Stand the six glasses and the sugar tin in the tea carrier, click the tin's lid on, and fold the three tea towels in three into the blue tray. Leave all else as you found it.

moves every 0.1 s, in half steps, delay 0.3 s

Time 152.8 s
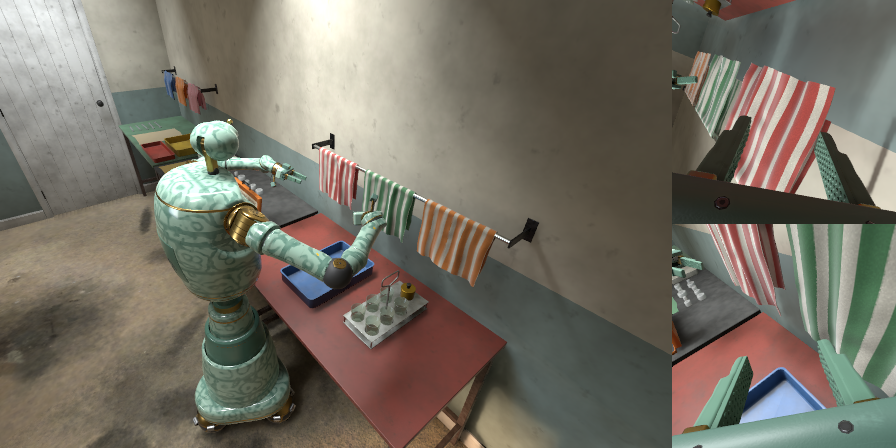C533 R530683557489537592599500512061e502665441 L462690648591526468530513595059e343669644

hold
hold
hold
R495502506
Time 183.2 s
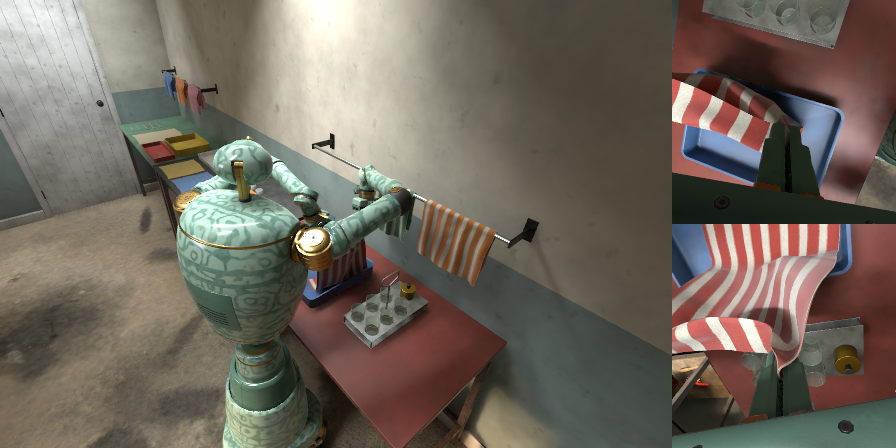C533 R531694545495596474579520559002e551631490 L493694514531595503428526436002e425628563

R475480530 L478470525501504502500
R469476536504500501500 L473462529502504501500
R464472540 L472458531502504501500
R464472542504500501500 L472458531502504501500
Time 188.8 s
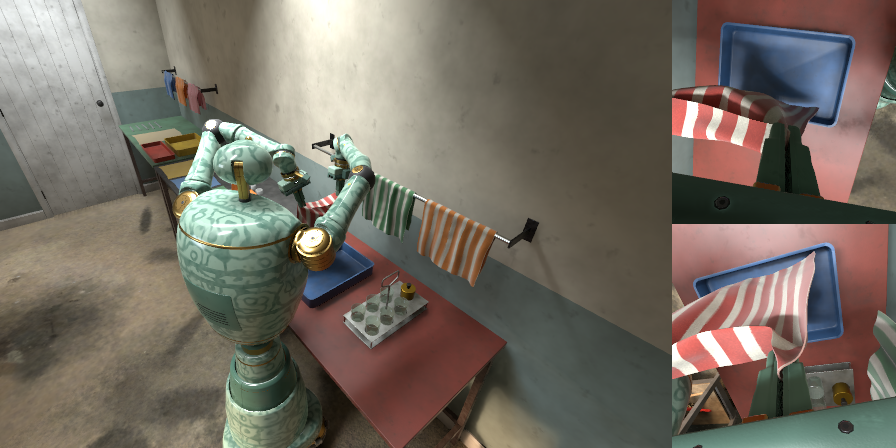C533 R505673577493599486578514561002e523623513 L470666542527596505420526445002e389602565

Le509446431
L500496500e508458441
Le506480469
hold
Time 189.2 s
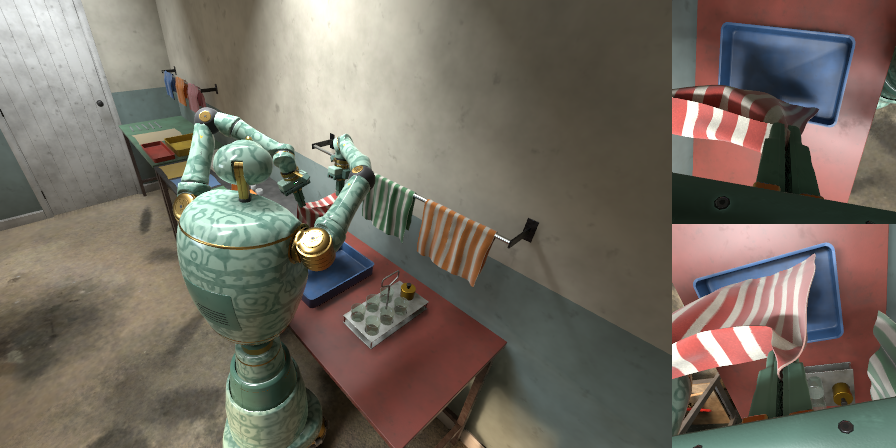C533 R505673577493599486578514561002e523623513 L470666542527596505420526445002e388588552

hold
L498500499
hold
hold
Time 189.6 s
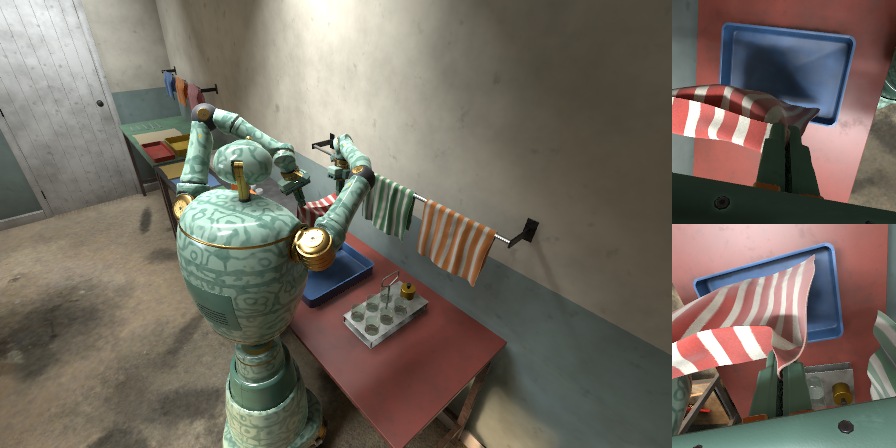C533 R505673577493599486578514561002e523623513 L470666542527596505420526446002e390582544

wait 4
R499504498 L499504498
R499508498 L499508498e503508512
R503516495 L503516495e508514519
R505524490 L506524492e516510512
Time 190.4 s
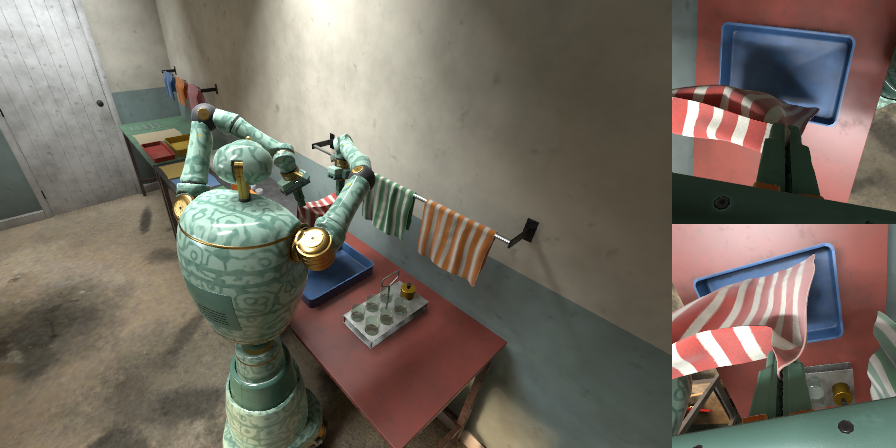C533 R505673577493599486578514561002e523623513 L470666542527596505420526446002e390582544

R512532484 L510530485502500501500e527506500
R517534478 L515532479502502501500e535504492
R521534473502500501500 L519534473502504501500
R521532471 L521534473502504501500
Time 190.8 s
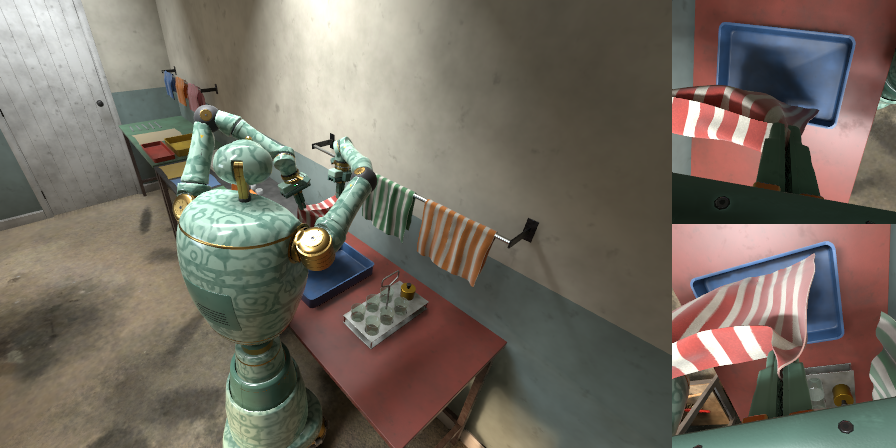C533 R506676576493599486578514561002e526625513 L470670542527596505420525445002e391584547

R523532470502500501500 L523534470502504501500
R523532470 L523532470502502501500
R521534471501500502500 L521532471502502501500
R521534471501500502500 L521532473502504501500
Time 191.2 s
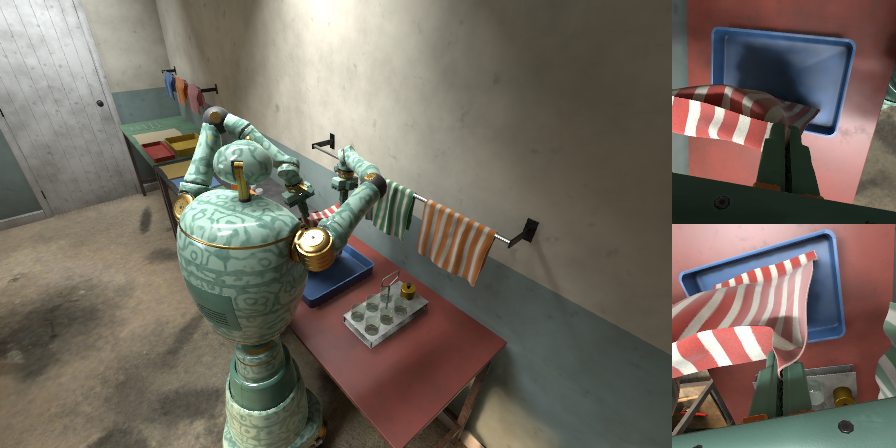C533 R510684571493599487578514561002e534628508 L474677537526596507419525448002e400585544

R523534470502500501500 L521534473502504501500
R523534470 L523534470502504501500
R523534470501500502500 L523534470
R521532471501500502500 L521534471502504501500
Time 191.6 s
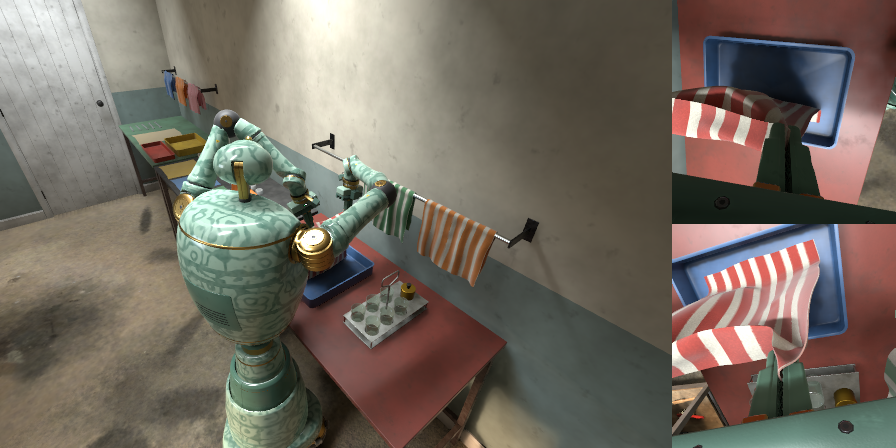C533 R515691565492599488578514562002e542632502 L479684531525597508417525450002e410587540

R521534471 L521534473
R523534470502500501500 L523532472504502501500
R523534470 L523532472504504501500
R521532471 L521532471e537524485
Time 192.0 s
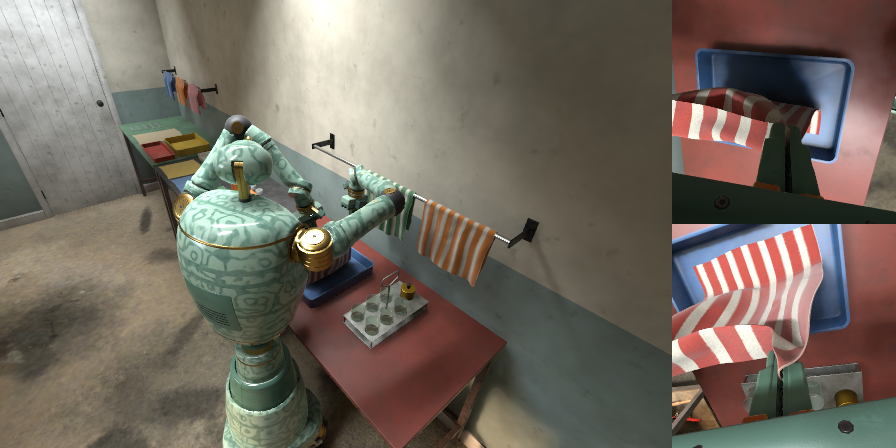C533 R520699559491599489577514562002e548636496 L484692525524597509416525452002e420590535

R518528476 L517530474502504499500e531528499
R515524481502500501500 L515524481e526528505
R512518484 L512518484501502502500e519522507
R507510488 L507510488e512516505
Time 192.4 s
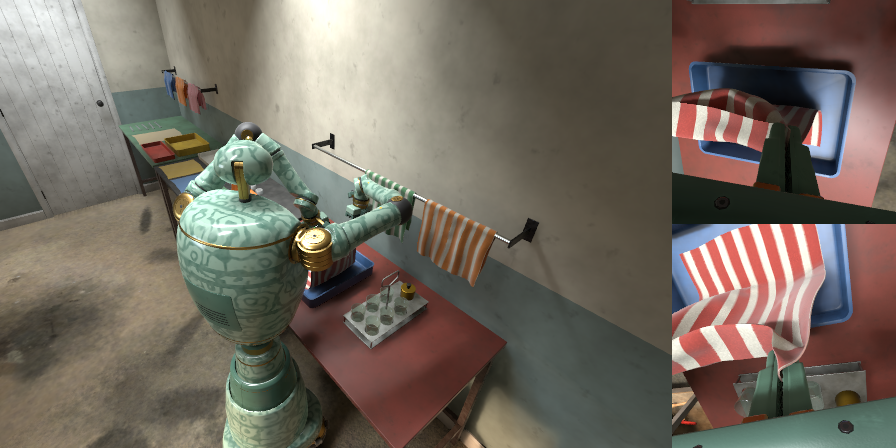C533 R524706553490599490577514562002e553640490 L489699519523597511415525454002e429594530

L503504495e505506503
Le501502502
hold
hold
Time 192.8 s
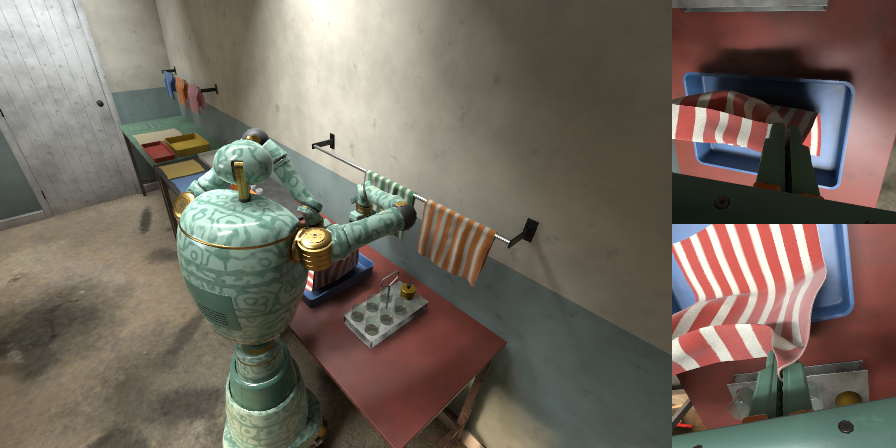C533 R527710550489599491577514562002e556643486 L492704515522597511414525456002e433599531

hold
hold
hold
hold
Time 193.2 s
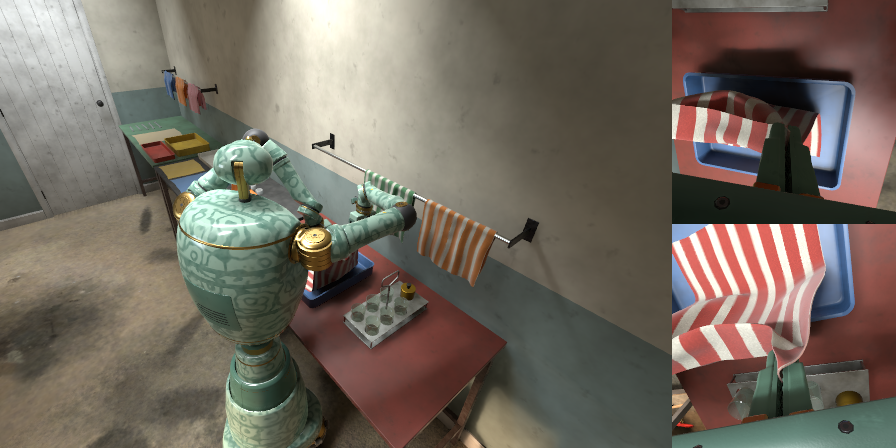C533 R527710549489599491577514562002e556643486 L492704515522597511414525456002e433599531

R500500500
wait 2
R496502501 L496502501e500502506
R493506506 L493506504e500506513
R491514511 L491514511e500512521
R488520516 L486520517502500499500e498516528
R483524520500498500500 L483526520e498520534
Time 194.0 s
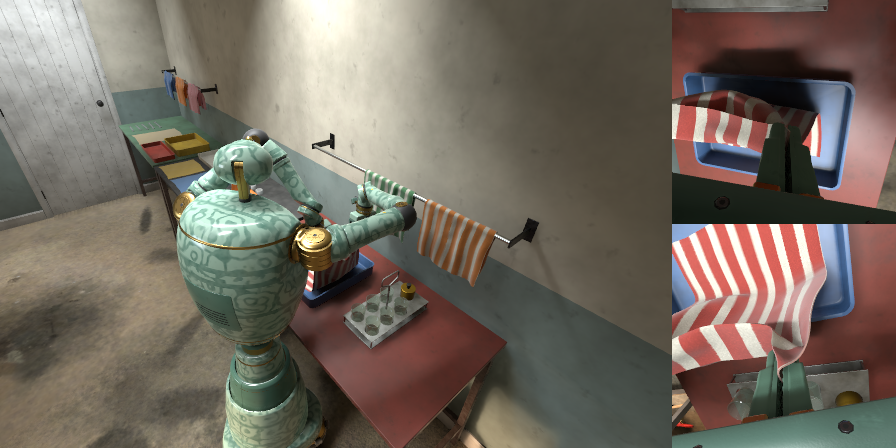C533 R527711550489599491577514562002e555643486 L492704515522597511414525456002e433599531

R480526523 L481528520500498500500e496522537
R480530525 L478530523e496524537
R480530525 L478530525e494526537
R480530525 L480530523e492526538
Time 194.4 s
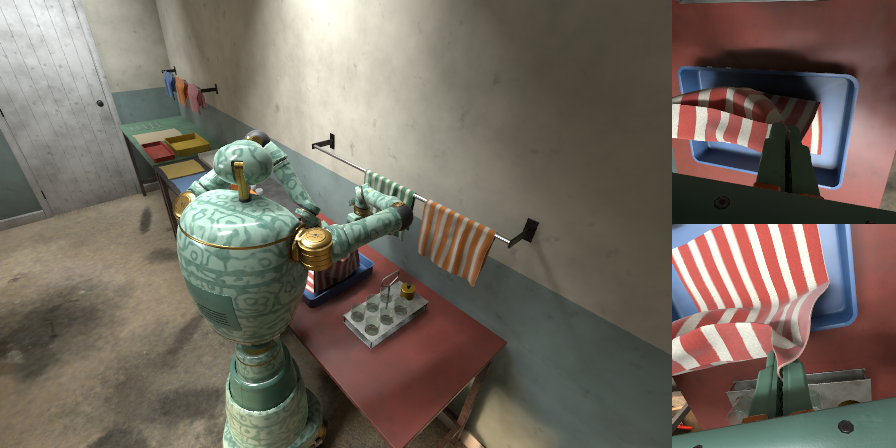C533 R525715553489599491577514562002e553645490 L489708519523597512414526456002e433602537

R478530525 L478530523502498499500e491530540
R478530523 L478530523e489532541
R480530525 L478530523500498500500e488534539
R480530525 L480532523e487534539
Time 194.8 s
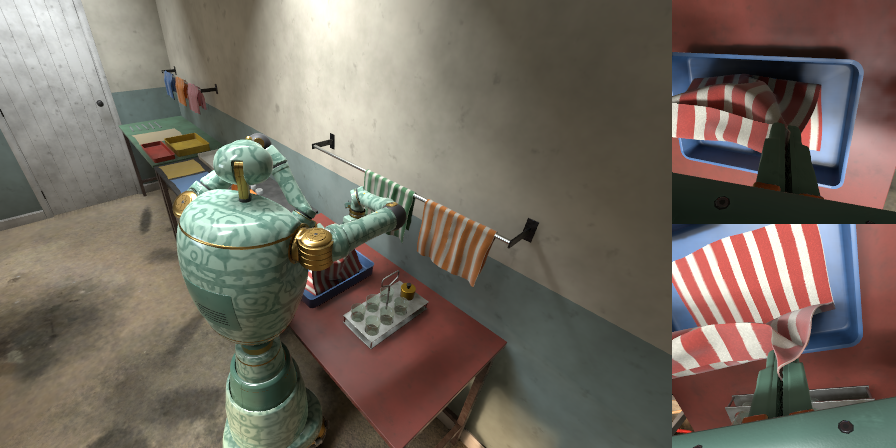C533 R520721558489599491577514562002e549649496 L485715524523597512414525455002e432608545

R480530525 L480532523500498500500e485538540
R480530523 L478530523e481540541
R480530525 L478530525e478538540
R478530525 L478530523500498500500e479538535
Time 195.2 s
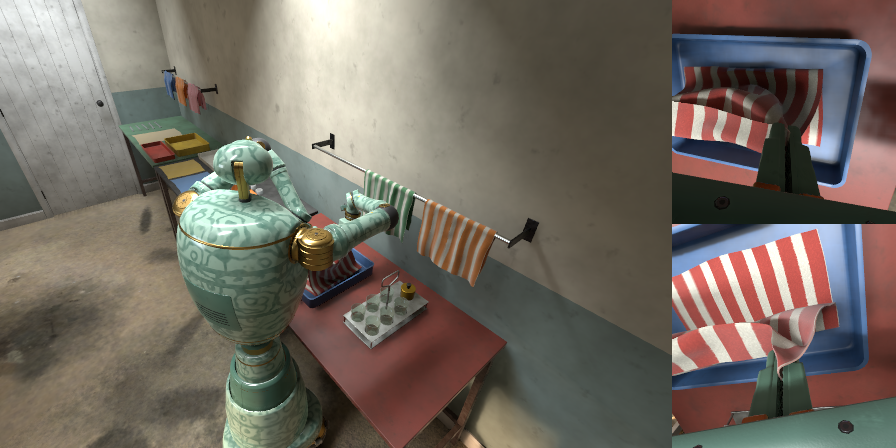C533 R516728564489599491577514562002e544654502 L481721529523597513415526454002e429615553

R478530525 L480530523e479542533
R480530523 L480530523e475546535
R480528525 L480530525502498499500e471546536
R478530525 L478530525
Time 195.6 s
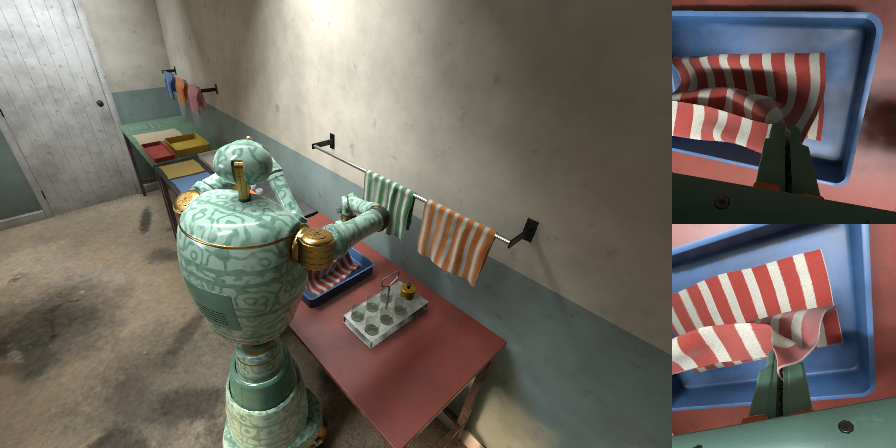C533 R512735569489599491577514562002e538658507 L476728535523597513416526453002e425624562

R478530523 L478530523500498500500e465544531
R481524520 L481524520e463548530
R484522517 L484522517e466544525
R489516514 L489516512e477530515
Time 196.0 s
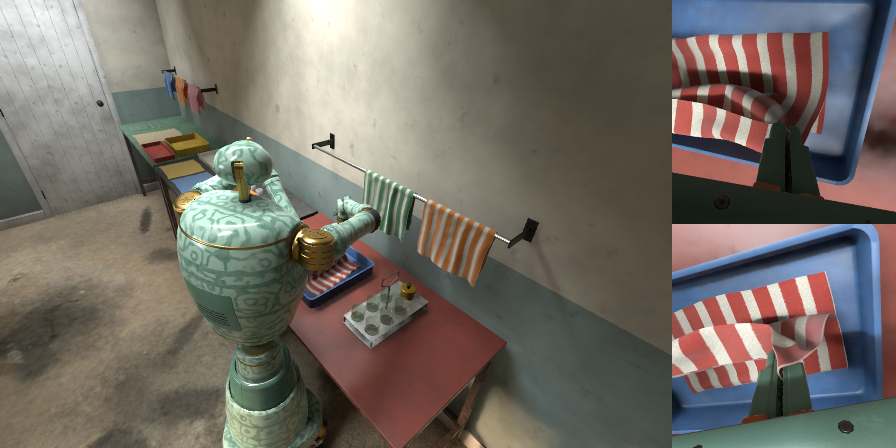C533 R507741574489599491577515562002e530664512 L472735540523596514417527452002e420633569

R494510508 L493510506e486522508
hold
L500500500
hold
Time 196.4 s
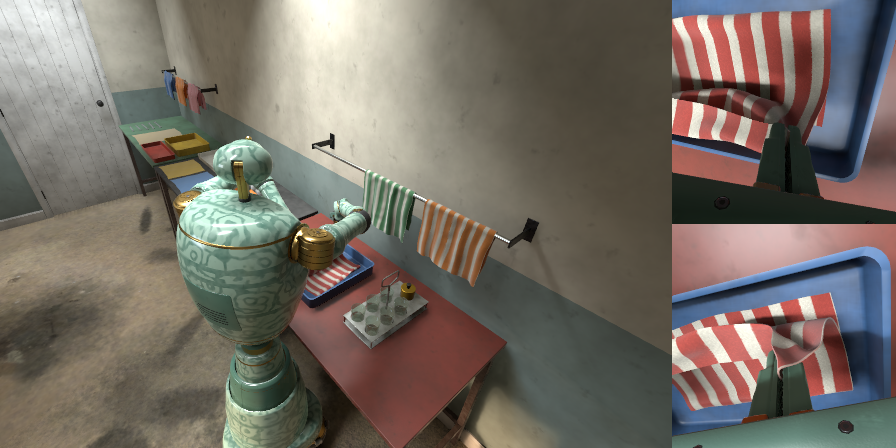C533 R504746578489599491577514562002e523667516 L469739544523596513417526451002e413642574

hold
hold
R501498498 L503500495
R505496496499500498500 L506500492e497514503
R512494492499500496500 L511500486498500499500e495524504
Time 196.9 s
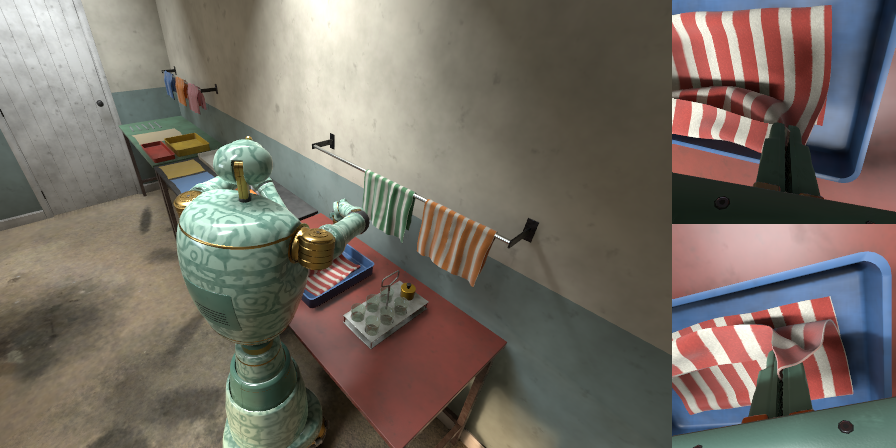C533 R504747579489599491577514562002e522668516 L468740545523596513417526451002e412643574

R517494489499500496500 L514502483495502497500e495526504
R522492483498500494500 L520504477495502497500e502532499
R524492483496500493500 L524504474495502497500e500538500
R526494482498500492500 L526508474495502497500e503542497
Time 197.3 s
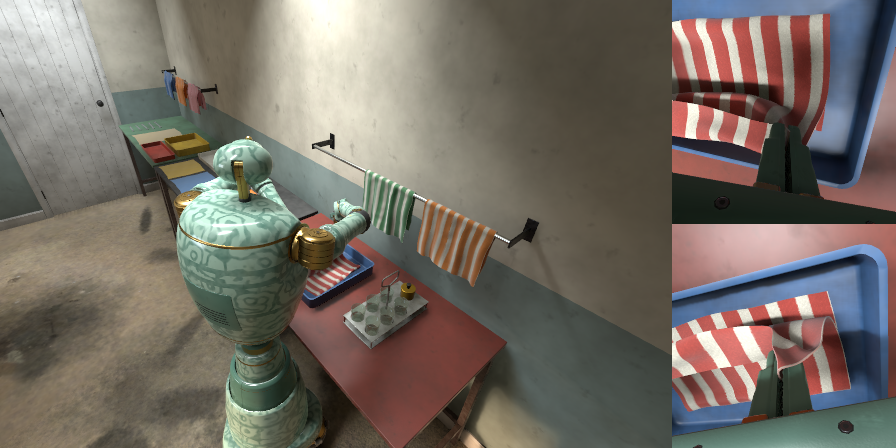C533 R505746577491599491577513562002e523667516 L470740543523596512417526451002e412646574

R523500481 L524512474497502497500e507542494
R523506481501498496500 L522514477e514536490
R523510481 L522518477499502498500e519526488
R524514483501500498500 L520520477
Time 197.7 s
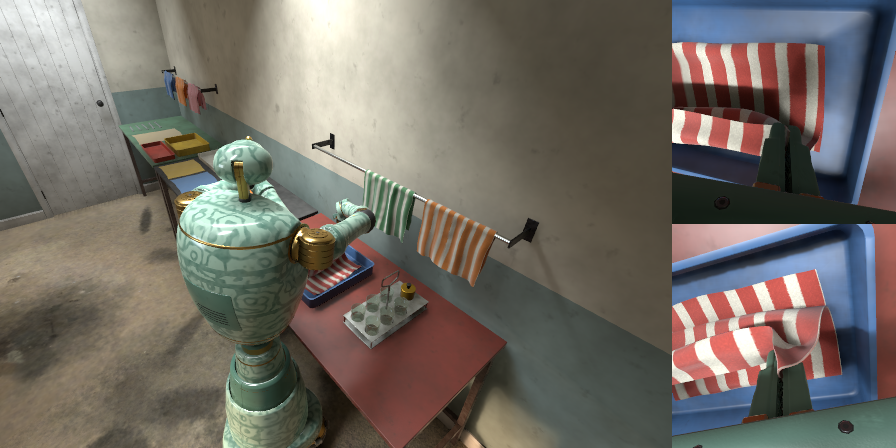C533 R510745574495599489578510562002e527665514 L475742538525596508417526451002e412653574

R522516483502500499500 L519522480502500499500
R518514484504500499500 L516518483
R515512487 L513514486502500499500
R510508491 L509510489
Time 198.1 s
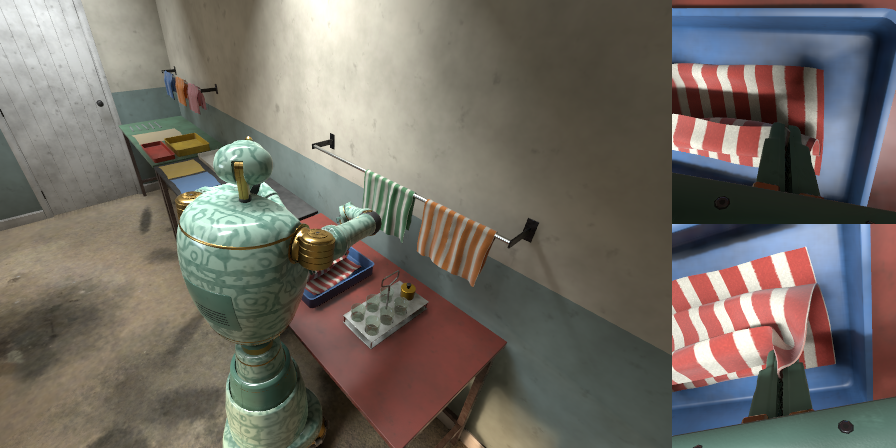C533 R515748570497599490578509562002e532665511 L480746533526596508417526452002e416659572

R507506496 L506508492
hold
hold
hold
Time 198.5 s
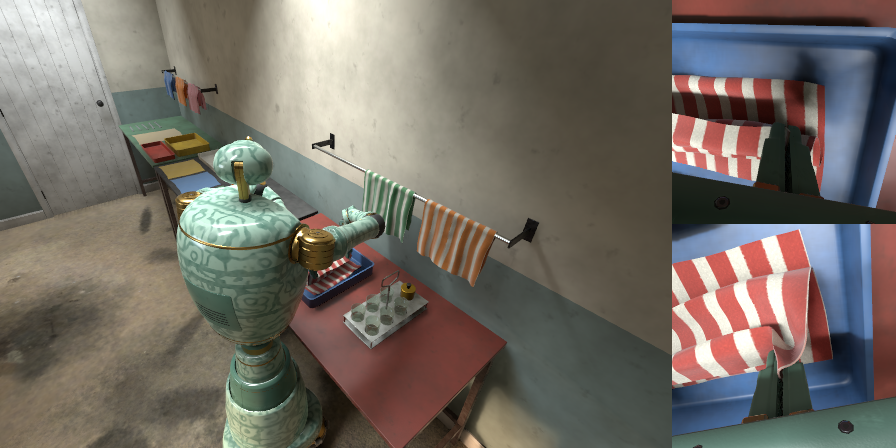C533 R518750568497600491578508563002e535666508 L483749530526596509417527452002e420663569

R500498500
L499500498
R501502498502500499500 L501502496
R505506494 L504508493502500501500
R506508492504500501500 L508512491504500501500
R507512490505500503500 L509516489504500501500
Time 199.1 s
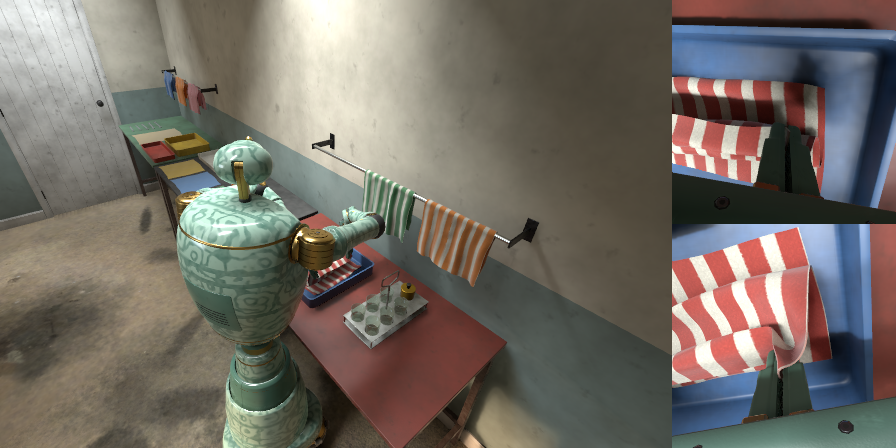C533 R519751568497600491578508563002e535667508 L483749530526596509417527452002e420663568

R509516487505500503500 L511520486505502503500
R509518487505500503500 L511522486
R507520490 L509522487502500501500
R506520492 L507522490502500501500
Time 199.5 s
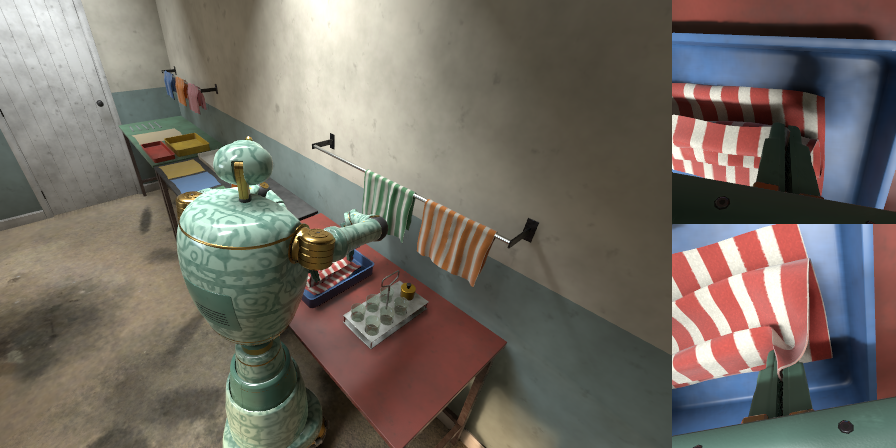C533 R520753566496600494578507563002e538667505 L485752528526596511417528453002e423665566

R505520494502500499500 L504522493
R503516495 L503516495
R501510496 L501510498e493522496
R501504498 L501504498e491520498
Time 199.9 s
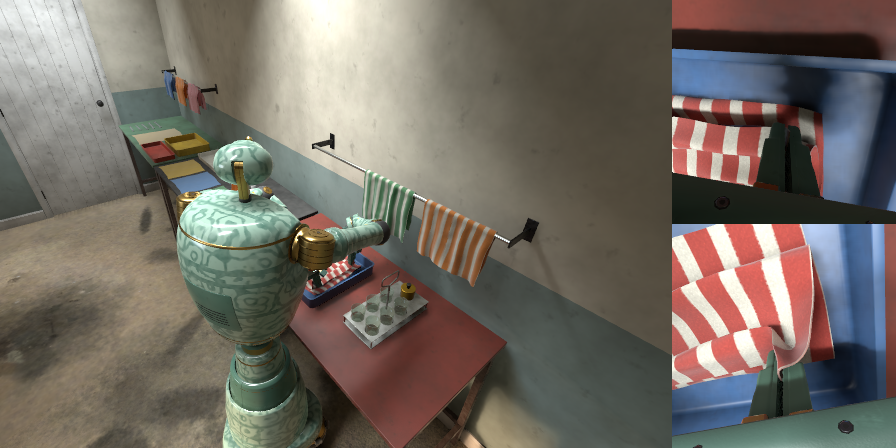C533 R522757564495600496577507563002e539670503 L487757526524596513416528454002e427669562

R500502500 L499502498
hold
hold
hold
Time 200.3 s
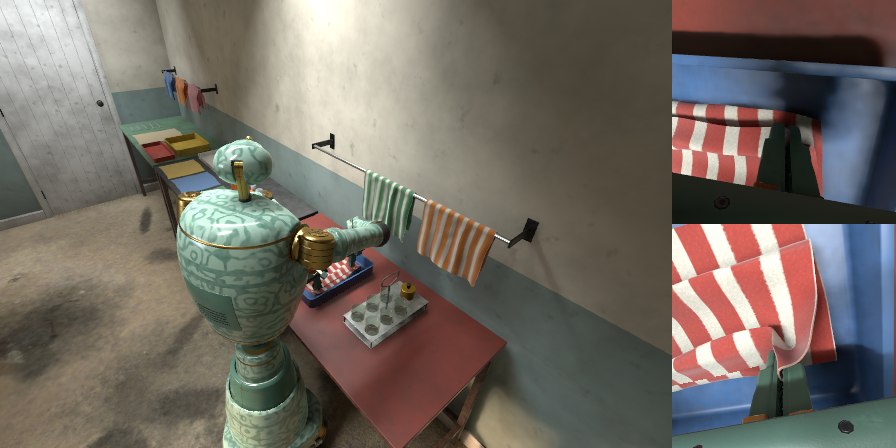C533 R522760563495600496578506563002e539671502 L487760525524596513416528454002e426673561

R499498498498500499500 L499498498498500499500
R501498498494500495500 L499498498494500495500
R501496498490500493500 L499498498488500493500
R503494495486500487500 L501496498483500491500
R503494495480500483500 L501494496478500490500
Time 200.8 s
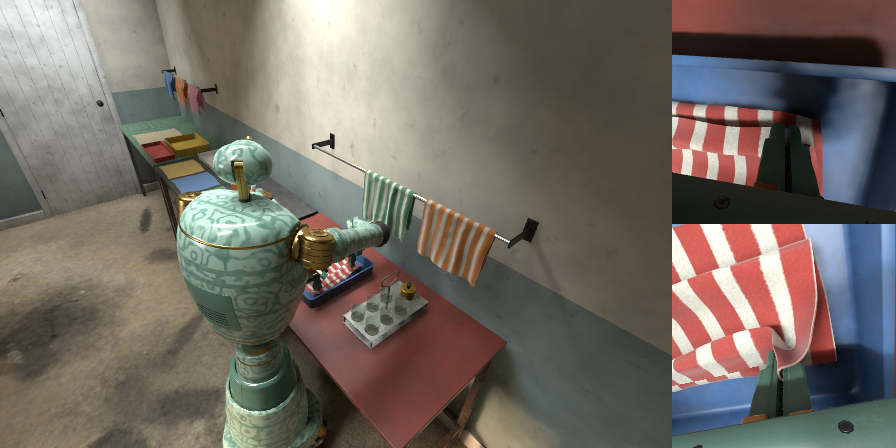C533 R522760563495600495578506563002e539672502 L487760525525596513416528453002e426673561

R504494493478500481500 L503492495475500486500
R504492493475500480500 L503492495473500485500
R505490494475500480500 L503492495473500485500
R503490495478500481500 L503492497475500486500
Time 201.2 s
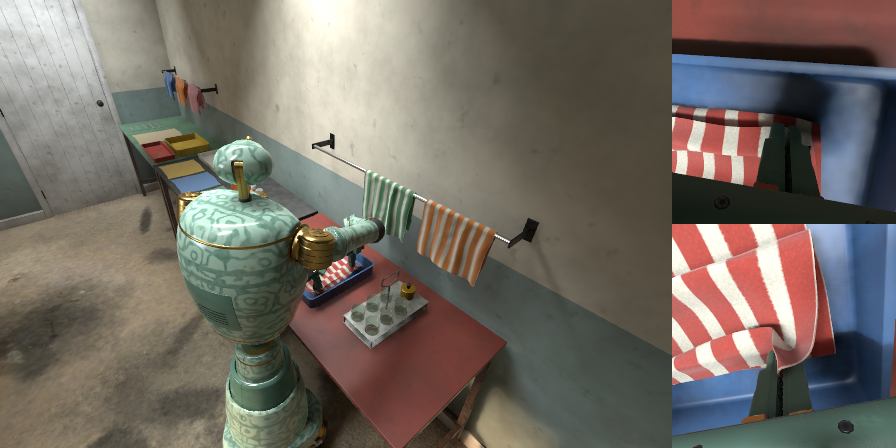C533 R523759562503599485578507562002e534670507 L488759525530595502418527450002e419676565

R503492495483500486500 L502494499480500487500
R503494495488500489500 L501496498487500491500e477506507
R501496498492500494500 L501496498492500494500
R499498498497500497500
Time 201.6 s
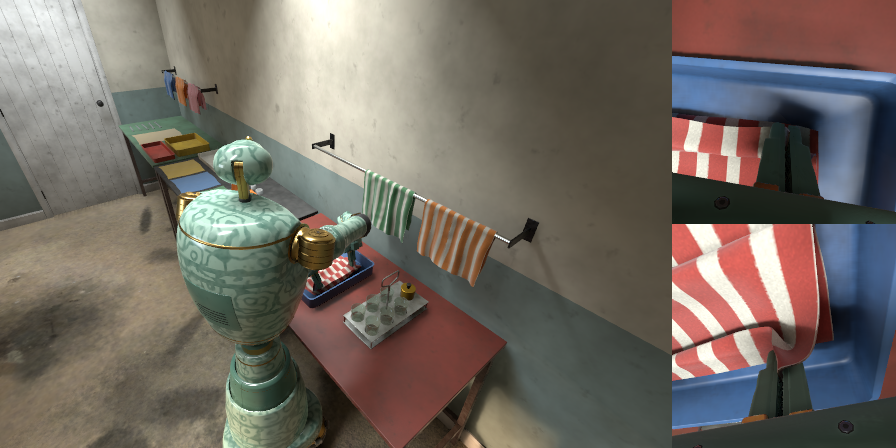C533 R523757561516594469579507561002e522671515 L488757524540590484420526445002e409680568

R499500498499500498500
hold
hold
hold
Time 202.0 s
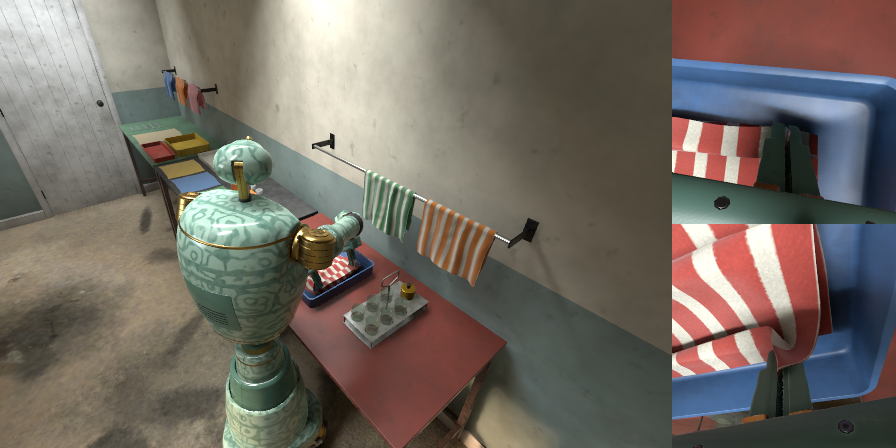C533 R524757561520591463580507560002e516672517 L489757524544587478422526443002e406681569

hold
hold
R499500498
hold
R500500500
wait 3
R500498500500502500500 L498498501500496500500
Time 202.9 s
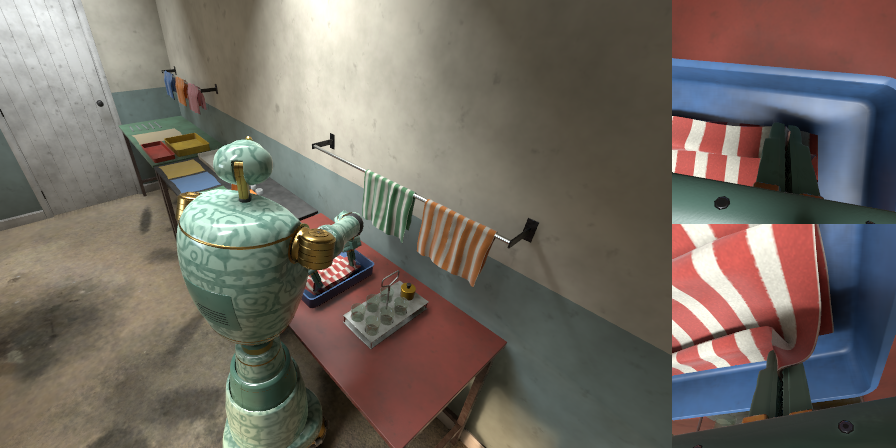C533 R524757560521590463580506560002e516672517 L489757524544587478422526443002e406681569

R498496501499506498500 L498498501500492500500
R498496501501512498500 L499496502500486500500
R498494501501518498500 L497494503501480502500
R496492501501522498500 L497492503501472502500
R495490504503526495500 L497490505500468500500
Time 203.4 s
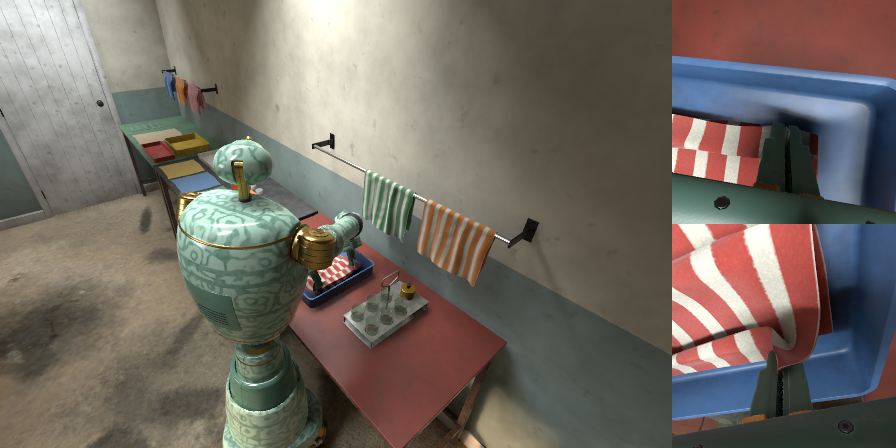C533 R524757561520590462581506558002e516673517 L488756524545587479423526441002e405682569

R495490504503528495500 L497490505500466500500e483532486
R497490503503528495500 L497490505502466499500e482540482
R499490502501524496500 L495492504502470501500e487536483
R499490502501520496500 L497492505501476502500e497516490
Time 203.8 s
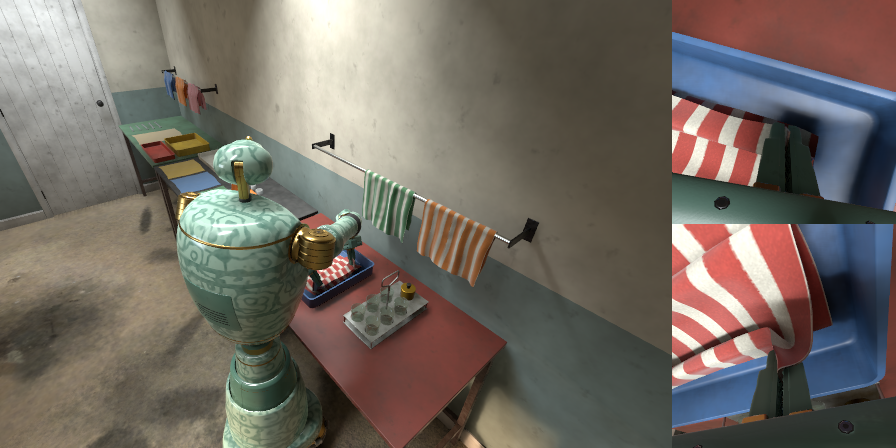C533 R523755561516590460589504545002e514673518 L488755526547587488435525428002e403685568

R499494502501514498500 L499496504499486502500
R499496502501510498500
hold
hold
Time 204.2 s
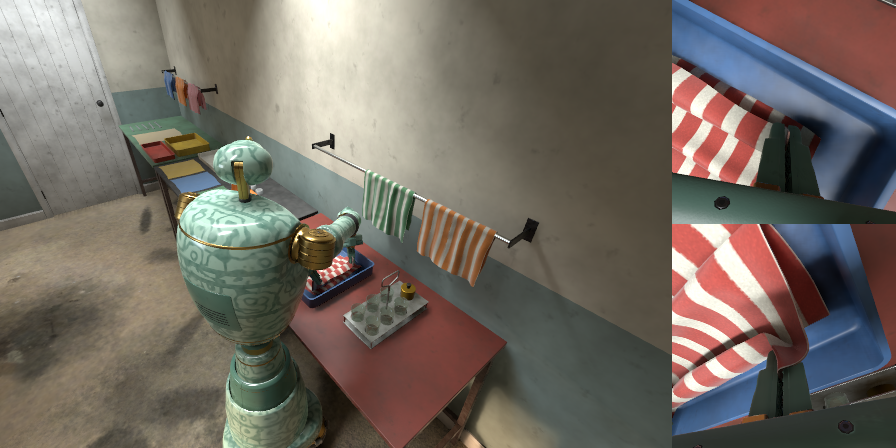C533 R522753562511590459596501528002e512673518 L487753527548588499452525416002e400691566

hold
hold
R499496502502498501500 L496496501501502502500
R497494505505496503500 L493494504503506503500e497498503
R493488510507492504500 L488490508506510507500e493498504
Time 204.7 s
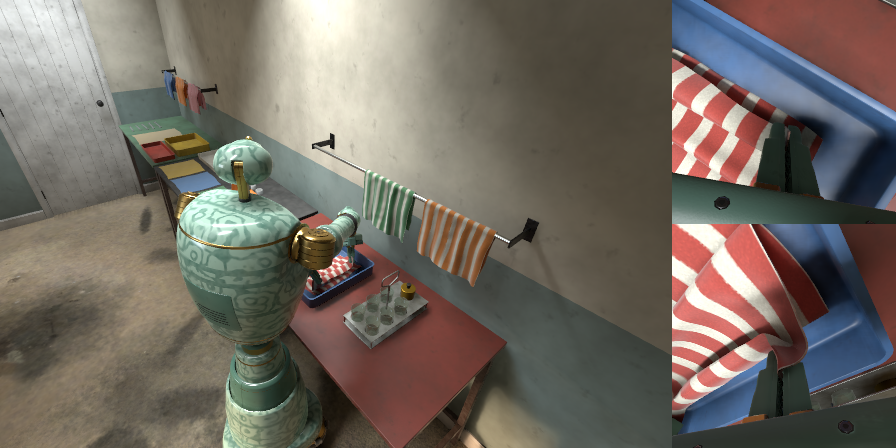C533 R522753562510590458597500524002e511674519 L487753527548588499454525415002e401691565

R487484514510488507500 L484484511507514508500
R483480520513486509500 L480478516509518510500
R481476522515484510500 L478478519512522511500
R480474523516482512500 L477476521512524511500
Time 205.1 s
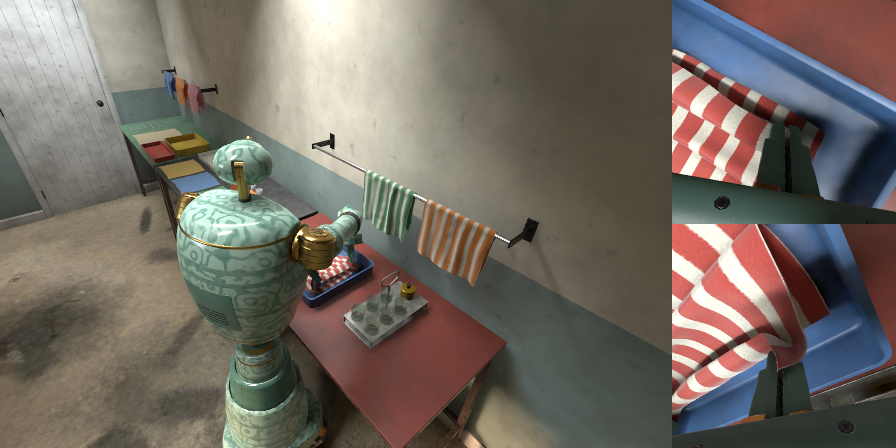C533 R521752563510592461596501527002e515671518 L486752528546589499450525417002e400691566

R478474525516480512500 L476476524512524513500
R478478523516482512500 L476478524512520513500
R478482523514484511500 L478482523512518511500
R478488523514486511500 L478490523509516510500e501458516
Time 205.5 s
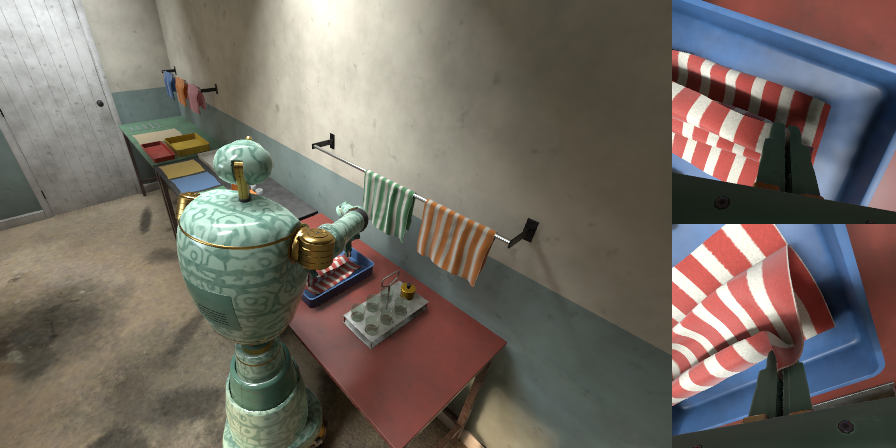C533 R517747567507596472592504539002e522666517 L482747532539592500436527428002e400683570

R476494526511486509500 L476496526509512508500e498460515
R478500525511488509500 L475500528508508506500
R478504523511490509500 L475502528508506506500
R478506523510490507500 L474504526508506506500
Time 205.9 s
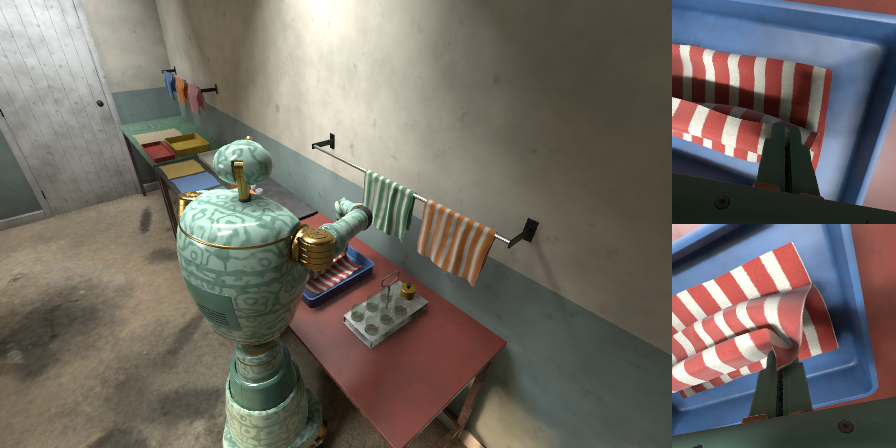C533 R513744573503598482586507550002e525663516 L477744537532595503424527440002e400674574

R478506523509490508500 L478506525508504506500
R480506523508492506500 L478508525507504504500
R481508520508494506500 L480510523507504504500
R486512517506496505500 L482512518
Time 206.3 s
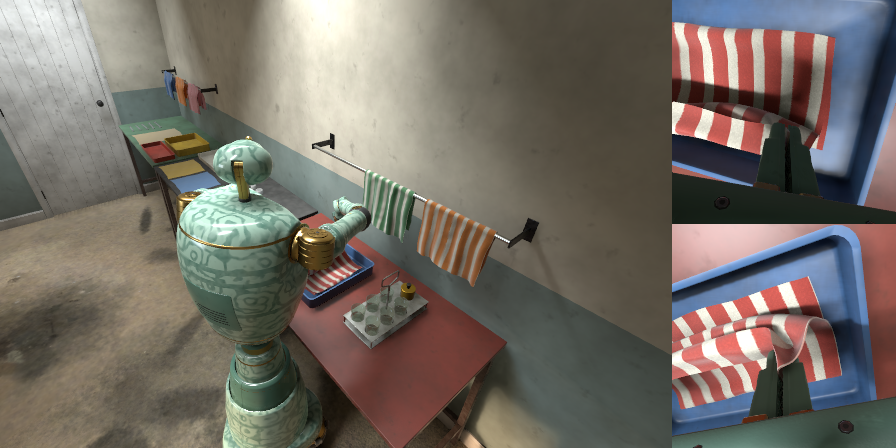C533 R508744578498599490581508558002e523665516 L472744543528596507420527446002e398670576

R489512512503496503500 L486516515502502501500
R490512509 L489516512
R494512508 L492514509
R497508505 L495510504
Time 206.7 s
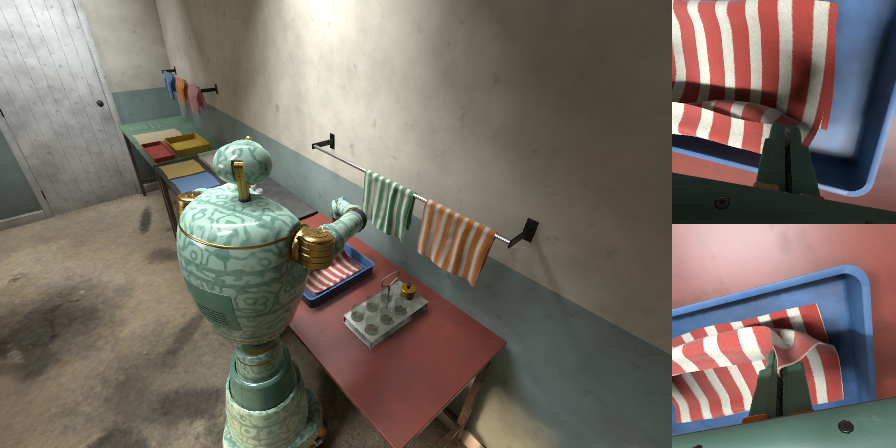C533 R504746582493600494578509562002e519667518 L468747548525596511418527449002e395669577

R499504502 L497506503
hold
hold
hold
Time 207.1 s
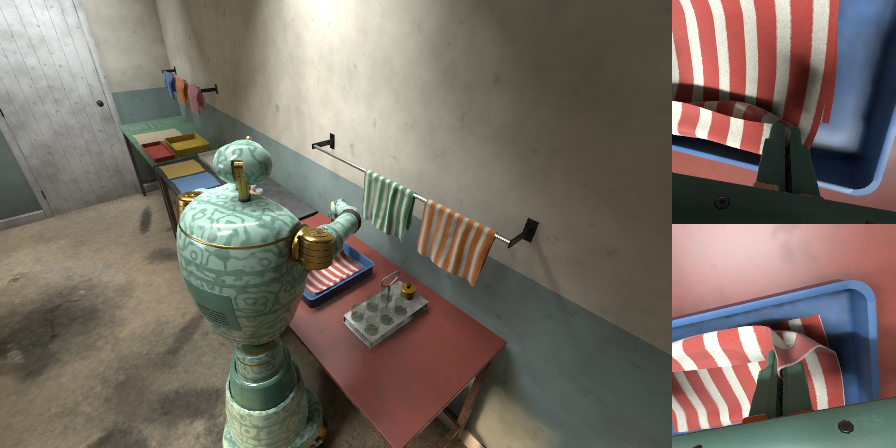C533 R503749584493600495578509563002e514669519 L466750550525596511418527450002e393671577

hold
hold
L501498498
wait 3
L501500498
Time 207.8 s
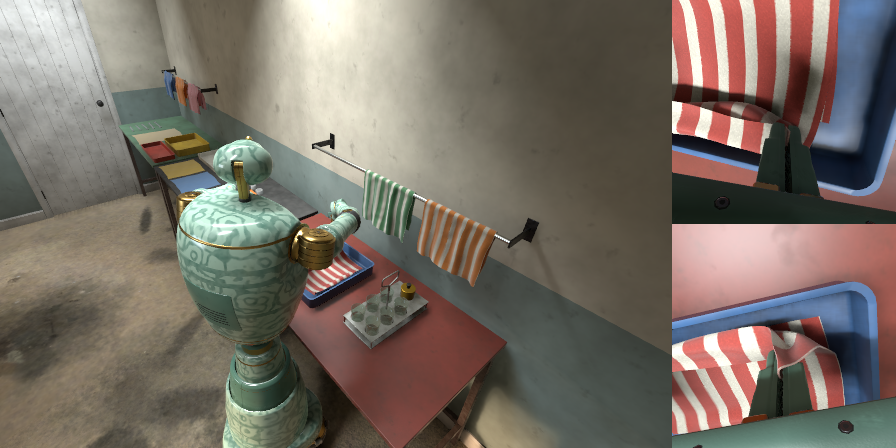C533 R503749584493600495578509563002e514670519 L466750551525596511418527450002e392671577

R503500495499500498500 L505500494
R506502492498500499500 L508502491499500498500
R508502491496500499500 L511502486497500497500
R509502489495500497500 L514502483497500497500
R511504486494500495500 L515502481497500497500
R512504484494500495500 L515504481494500495500e511508495
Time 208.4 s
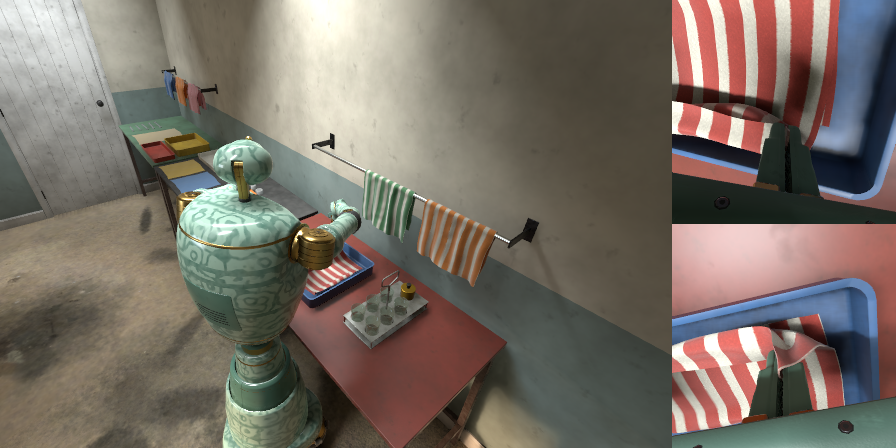C533 R504749583494600494578509562002e515670519 L467750550526596511418528450002e393672577

R512506484493500498500 L515504481494500495500
R514506483493500498500 L515506481496500495500
R512510484494500495500 L515508479496500495500
R512510484494500495500 L515510481494500495500
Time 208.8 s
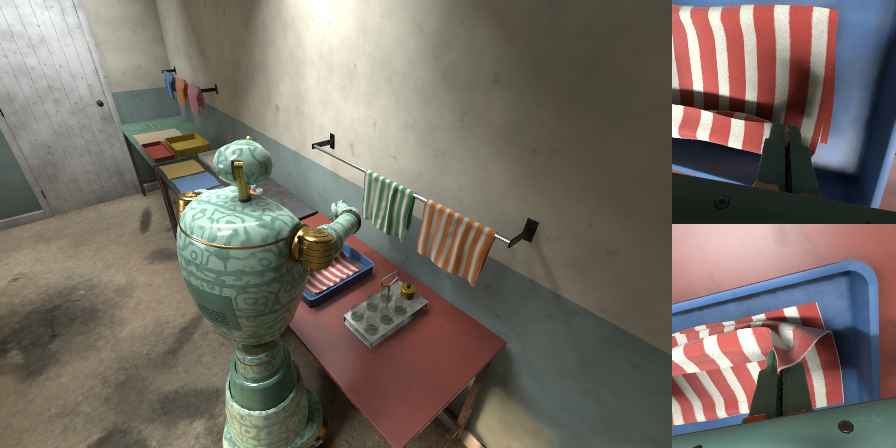C533 R506750581496599490578509562002e515670519 L470751546528596508419528449002e395674576

R512510484494500495500 L514512483494500495500
R512510484 L512510484496500495500
R511510486497498497500 L511508486496500495500
R508506491 L507506490
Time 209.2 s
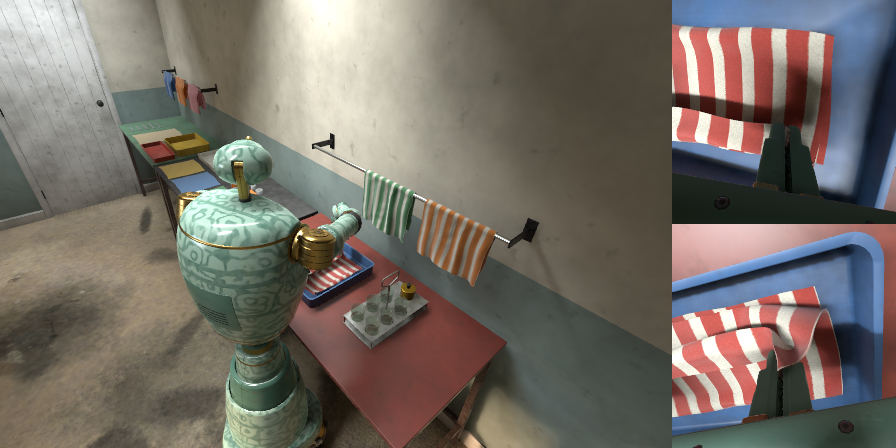C533 R509752578498599486578510561002e515671518 L473753542531595505420529447002e397677574

R503502495498500499500 L502504493
R501500498
L499500498
hold
